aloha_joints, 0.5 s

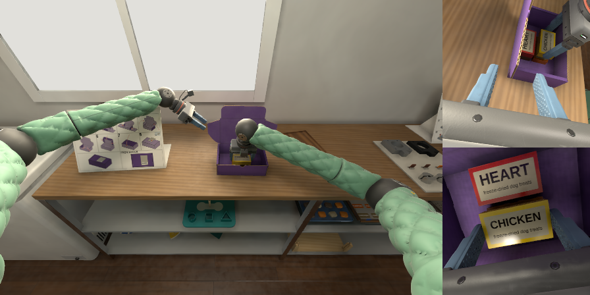R joints 55 35 -64 109 50 -95 63, 765 -99 885, 26 0 -97, -2 -100 0, 88. L joints 78 42 -83 88 123 -57 -58, 869 86 1011, -4 -77 -64, -100 2 4, 50. Torso joints 711. Base. Head 0 40. Camera 150 1 1479, 76 0 -65, 0 -100 0
[1.356, 0.728, -1.449, 1.529, 2.142, -0.997, -1.013, 0.45, 0.953, 0.614, -1.116, 1.897, 0.872, -1.660, 1.101, 0.80, 0.711, 0.000, 0.000, 0.000, -0.001, 0.699]

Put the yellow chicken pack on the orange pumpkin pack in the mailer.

[1.356, 0.728, -1.449, 1.529, 2.142, -0.997, -1.013, 0.45, 0.945, 0.615, -1.126, 1.890, 0.861, -1.643, 1.101, 0.95, 0.711, 0.000, 0.000, 0.000, 0.002, 0.699]
